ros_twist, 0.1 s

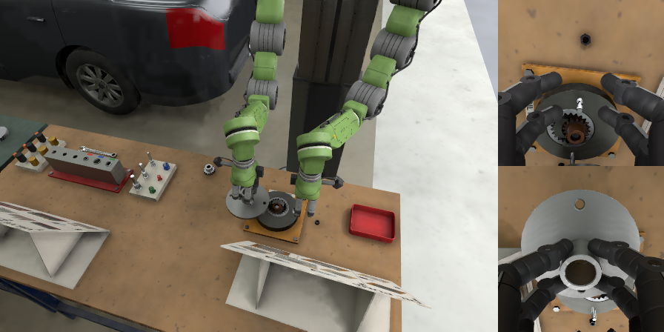R 549 -159 111, 0 1 -100, -100 1 0, 13, tips 19 -14 146, 18 14 146, -18 15 146, -18 -16 145. L 529 15 85, 0 0 -100, 100 8 0, 36, tips 18 26 147, 18 -26 147, -18 -26 146, -18 26 147. Base. Camera 1067 32 885, -61 -21 -76, -28 96 -4

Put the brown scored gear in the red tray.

right_twist: {linear: {x: 0.055, y: -0.229, z: 0.005}, angular: {x: 0.00, y: 0.00, z: 0.00}}
right_gripper: {position: 0.000}
right_thumb: {thumb_x: 0.000, thumb_y: 0.000, thumb_z: 0.000}
right_index: {index_x: 0.000, index_y: 0.000, index_z: 0.000}
right_middle: {middle_x: 0.000, middle_y: 0.000, middle_z: 0.000}
right_ring: {ring_x: 0.000, ring_y: 0.000, ring_z: 0.000}
left_twist: {linear: {x: 0.006, y: -0.197, z: 0.005}, angular: {x: 0.04, y: 0.01, z: -0.26}}
left_gripper: {position: 0.036}
left_thumb: {thumb_x: 0.000, thumb_y: 0.000, thumb_z: 0.000}
left_index: {index_x: 0.000, index_y: 0.000, index_z: 0.000}
left_middle: {middle_x: 0.000, middle_y: 0.000, middle_z: 0.000}
left_ring: {ring_x: 0.000, ring_y: 0.000, ring_z: 0.000}
cmd_vel: {linear: {x: 0.000, y: 0.000}, angular: {z: 0.00}}
